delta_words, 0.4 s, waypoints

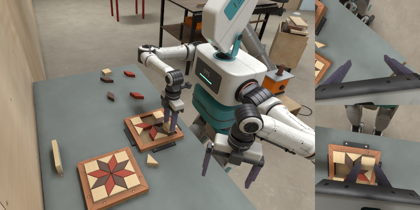R 88 723 774, -1 100 0, 44 1 -90, 50. L 251 629 428, 1 100 0, 95 -1 -30, 128. Base. Camera 1657, 3 62 79, 100 -4 0

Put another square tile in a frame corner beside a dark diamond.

R down 6 tipaway 0 close 10 L right 0 tipaway 0 B500500500
